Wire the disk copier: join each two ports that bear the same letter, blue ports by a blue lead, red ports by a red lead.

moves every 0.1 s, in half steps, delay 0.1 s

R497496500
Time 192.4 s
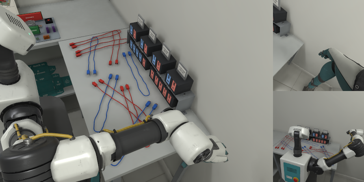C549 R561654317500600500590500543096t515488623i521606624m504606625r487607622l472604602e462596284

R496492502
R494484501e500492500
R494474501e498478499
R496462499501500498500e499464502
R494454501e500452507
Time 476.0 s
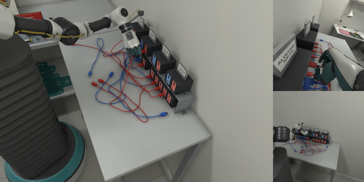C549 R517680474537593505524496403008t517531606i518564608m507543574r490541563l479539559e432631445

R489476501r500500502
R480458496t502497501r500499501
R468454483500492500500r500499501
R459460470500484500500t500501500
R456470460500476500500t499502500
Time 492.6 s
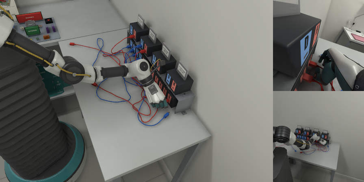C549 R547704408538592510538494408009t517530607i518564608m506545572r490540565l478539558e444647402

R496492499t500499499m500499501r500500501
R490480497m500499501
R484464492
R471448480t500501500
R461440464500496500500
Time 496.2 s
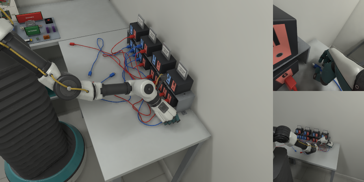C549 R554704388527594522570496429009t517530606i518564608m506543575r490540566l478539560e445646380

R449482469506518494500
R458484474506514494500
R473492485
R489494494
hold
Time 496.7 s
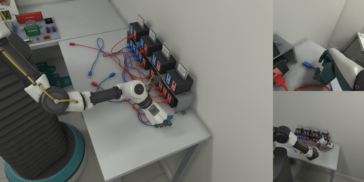C549 R545701382534591523561496421009t517530606i518564608m506543575r490540566l478539560e437648364

hold
hold
hold
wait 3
R515502513497506503500
R529510526494512504500
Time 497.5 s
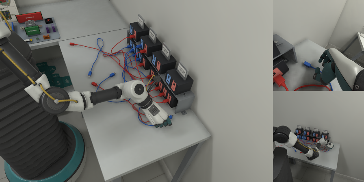C549 R545701382534591523561497421009t517530606i518564608m506543575r490540566l478539560e437648364

R541516536494516506500
R537522535493514508500
R523526526
R504528514499504504500
R495518503500502500500
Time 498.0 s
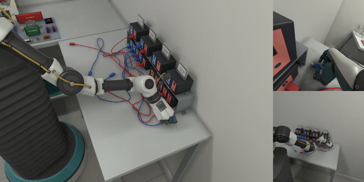C549 R554706389531594516554496416009t517530606i518564608m506543575r490540566l478539560e447645388

R496502501
R492492504
R491488510
R489488513
R487490513
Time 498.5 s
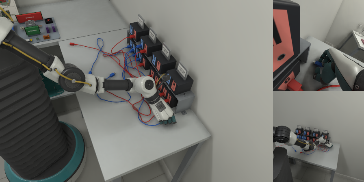C549 R553709390531594515553496415009t517530606i518564608m506543575r490540566l478539560e447645390

R487490513
R487490513
R490492511
R492492506i500499500
R493482502
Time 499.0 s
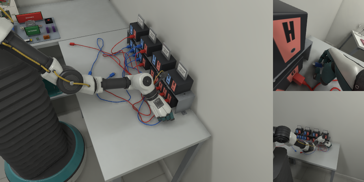C549 R551707393531594515553496415009t517530606i518565607m506543575r490540566l478539560e445647389

R491470495501504498500
R477466480502510494500
R463476467504516493500
R457484463504516493500
R464488469504514493500
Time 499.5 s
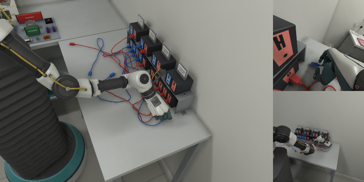C549 R547702390534593515548496412008t517530606i518564608m506543575r490540566l478539560e441649381

R478492484
hold
hold
hold
hold
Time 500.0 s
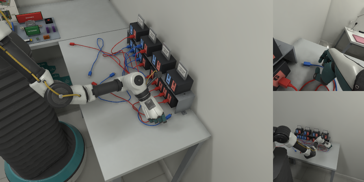C549 R543701386538591514542497409008t517530606i518564608m506543575r490540566l478539560e437651374

hold
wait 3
R509500505499494502500
R520504511497486503500
R532508517496476505500
R538510519496472505500
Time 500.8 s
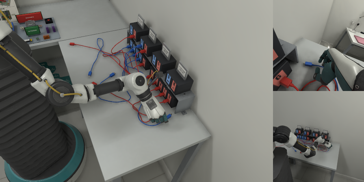C549 R545702387536592515546496411008t517530606i518564608m506543575r490540566l478539560e439650376

R537514516496474505500
R525518513496480505500
R512522508
R503520503500496500500
R498512499
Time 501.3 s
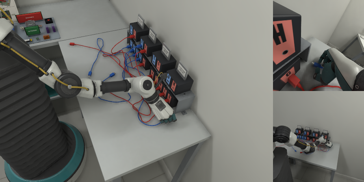C549 R552707390529594518562497422008t517530606i518564608m506543575r490540566l478539560e445647384

R499500496
R502494494
R505490491
R506488489
R506488487
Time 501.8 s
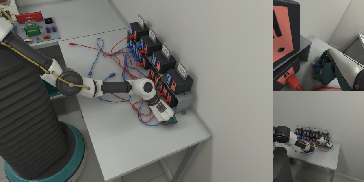C549 R553709389529594519562497422008t517530606i518564608m506543575r490540566l478539560e446646386

R506488489
R506490489
R506492487
R507492485
R509492486
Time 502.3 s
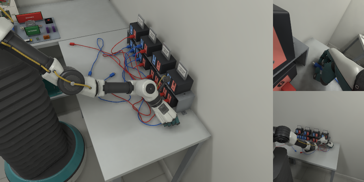C549 R556707386529594519562497422008t517530606i518564608m506543575r490540566l478539560e448644386

R506494487
R505494491
R502492492
R496478494
R486468498501504498500
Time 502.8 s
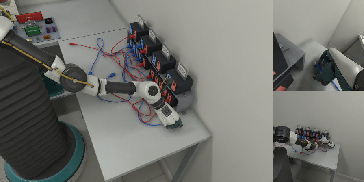C549 R558707384529594519562497422008t517530606i518564608m506543575r490540566l478539560e450641387

R465468491502510494500
R448478485504516493500
R442488483506516494500
R454490487506512494500
R473492493
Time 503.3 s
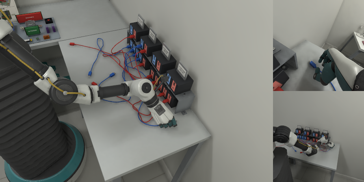C549 R550702381534592518555496416008t517530606i518564608m506543575r490540566l478539560e442647373

R488496498501502498500
hold
hold
hold
hold
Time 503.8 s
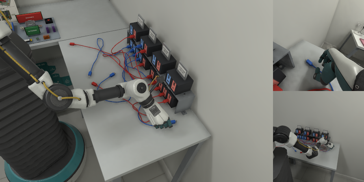C549 R547701380537591518552496415008t517530606i518564608m506543575r490540566l478539560e439648368

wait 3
R499480491500510500500
R501470484500518500500
R501484484500516500500
R499512491500508500500
R497518497
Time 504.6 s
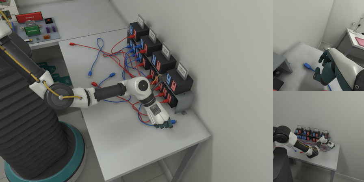C549 R548698377538591516545497411008t517530606i518564608m506543575r490540566l478539560e440647369

hold
hold
hold
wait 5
R505508510500502500500
R511520518
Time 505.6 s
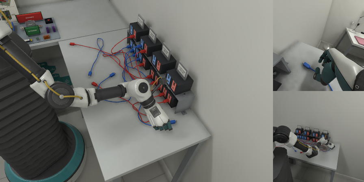C549 R547701377538591515544497410008t517530606i518564608m506543575r490540566l478539560e440648370

R515528526
R514530521
R508528515
R502524507t500505500i500495500
R499512502
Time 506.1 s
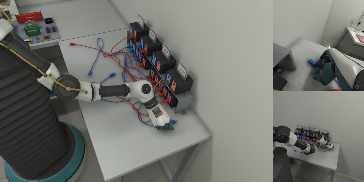C549 R551708381538591515543497410008t517530606i518564608m506543575r490540566l478539560e444647382

R499502502i501495500
R499502502i501495500
R504502501i501495500
Rt500501501i500495500
R499500502t500502501i500495500
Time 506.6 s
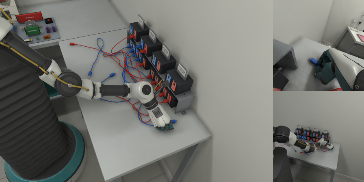C549 R552710382538591515543497410000t517535605i519556608m506543575r490540566l478539560e445646385

Rt500503501i499500500
Rt501500500i500498499
Rt501504498i501494496m500500498r500500498l501501498
Rt501508496i502490494m500500497r500500497
Rt501509496i502490494m500500497r500500497l501500497
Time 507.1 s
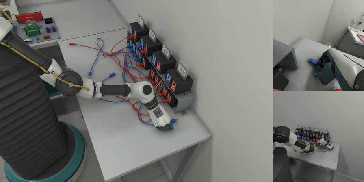C549 R552710382538591515543497410000t518536605i519554608m506543574r490540566l479539559e445646385

Rm500500497r500500497l501500497
Rm500500497r500500497
Ri501491495m500500497r500500497l500500498
Rm500500497r500500497l500500498
hold
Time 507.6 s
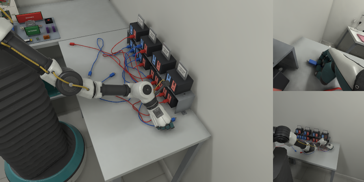C549 R552710382538591515543497410000t518538604i520552607m507543569r490540561l479540555e445646386

Rm500500497r500501497l500501498
hold
Rm500500497l500501498
R496490499
R496470499m500501498r500501499l500501499
R492446499l500501499
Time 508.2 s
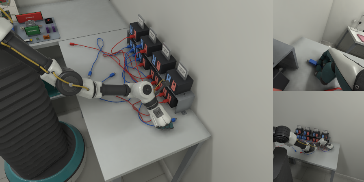C549 R552710382538591515543497410000t517537605i519552607m507543564r490541557l478541552e445646385

R477432505501494503500t501505498i501494497m500501499r500501499
R463428509503490503500t501503499i501496498m500501499r499501499
R447434521507484504500t501505499i501494497r499502499
R429448536510476508500t501506498
R414460552511468512500t501507497i502492495r500501500
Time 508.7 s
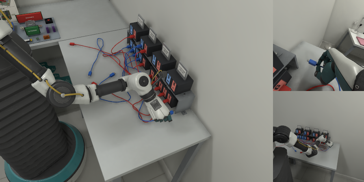C549 R546696384536591519548499412000t517537605i519552608m507545562r490542556l478542551e440648370

R404462561512462514500t501509496i502491494
R397460569515460518500i501490494
R394458579518460523500t502510495i500490493
R400458587520464528500t502510495
R410458595523470533500
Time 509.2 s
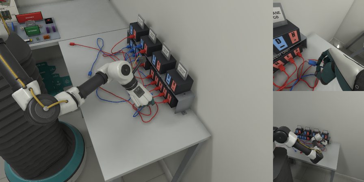C549 R522686400516591537571515431000t517538606i520552608m507545562r490543556l478542551e433640347

R419460600525476540500
R427460609529484545500
R434462613530488550500
R437466614532492550500
R439468617532494550500
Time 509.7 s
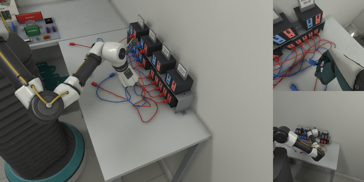C549 R501677425479580556571552452000t517538605i519552608m507545562r490543556l478542551e438639350

R441474615532498550500
R446478615531500548500t502508497i502491495
R447482615529504545500t501507497i501492495
R449488612526506542500t501504498i501495497
R452492607524506537500t501504498
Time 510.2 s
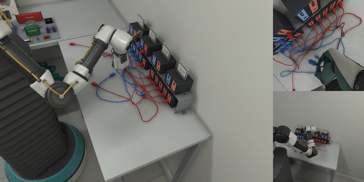C549 R486670454451547573542587472000t517538606i521552608m507545562r490543556l478542551e440649373

R457494600520504530500
R463494595516504522500
R465496594513504519500
R468496591511504516500
R471498589510504514500
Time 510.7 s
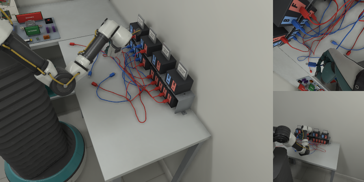C549 R475668480445521581517598486000t516537606i519552608m507545562r490543556l478542551e435655395

R473500588508504509500
R473500588506502508500
R474498586506502508500m500500501
R474498586506502508500
R477500583506506508500
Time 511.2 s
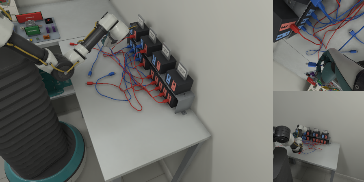C549 R469668502445510583507600493000t516537606i519552608m507545562r490543556l478542551e429654415

R483502579506512508500t502506498i501494496
R502506551504524508500t502507497i501493496
R520508523501536504500t503508497i502492495
R533510502499544504500t502507497
R535508495501544504500t502504498i501495497
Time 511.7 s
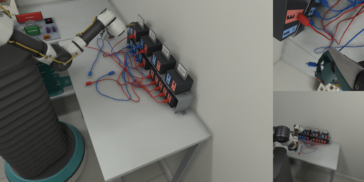C549 R469670518458504591500600496000t516537606i519552608m507545563r490543556l478542551e424652425

R536510493501544504500
R533510494501542504500
R528508497501536504500t502505498i501494496
R522506497501530503500i501495497
R513502498
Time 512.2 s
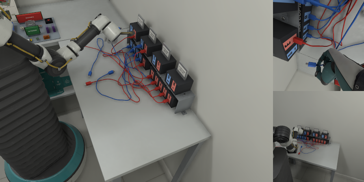C549 R479673517492502600494600497000t516537606i519552608m507545563r490543556l478542551e419656422

R503500499500508500500
hold
hold
hold
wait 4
R510502508499502508500
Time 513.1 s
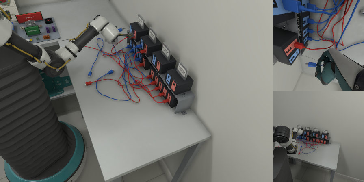C549 R482673516500502600494600498000t516537606i519552608m507545563r490543556l478542551e417657422

R523508512501502515500
R534514518503504518500
R534518518501504517500
R530518516501502511500
R520516511
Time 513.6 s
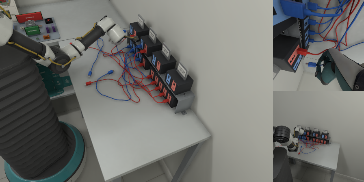C549 R488677520502501600482598499000t516537606i519552608m507545563r490543556l478542551e424653424

R509510505
hold
hold
hold
hold
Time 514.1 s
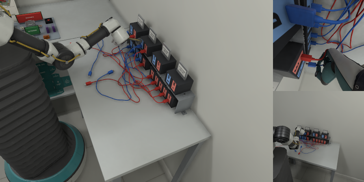C549 R491679521502501600481598499000t516537606i519552608m507545563r490543556l478542551e428650426

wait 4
R499496502
R503496503502502501500
R505496504
R505498504
R503496503
R503496503
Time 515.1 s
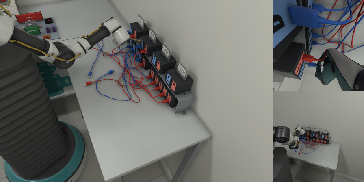C549 R492679522503500600480598500000t516537606i519552608m507545563r490543556l478542551e429649426

R504496501
R504496501
R506492502i501494497
R508490501t502506498i501493496
Rt502507497i501492495
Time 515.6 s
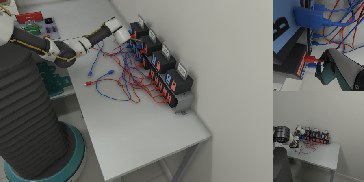C549 R493679522503501600480598500000t516537606i519552608m507545563r490543556l478542551e430648427

Rt503508497i502491495
Rt503509496i502490494
Rt503510495i502489493
hold
hold
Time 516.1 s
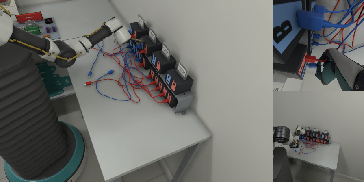C549 R494679522503501600480598500000t515538605i520552608m507545563r490543556l478542551e430648427

hold
hold
hold
hold
hold
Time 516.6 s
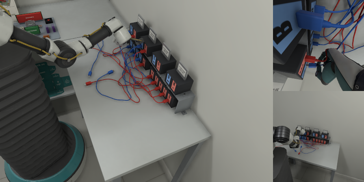C549 R494679522503501600480598500000t515538605i520552608m507545563r490543556l478542551e430648427

hold
R497492501500500500500
R492492499497500501500
R489494501496504507500
R491496503492506512500t503508497i501491495m500500499
R493496502493508515500t503505499i500494497
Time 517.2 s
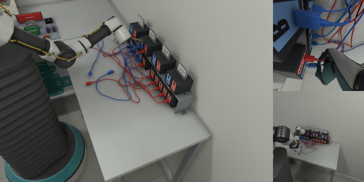C549 R493679521505503600476597499000t516538605i520552608m507545563r490543556l478542551e429648427

R494494500494506513500t503504499i501495497
R494496500
hold
R497498501499500502500
hold
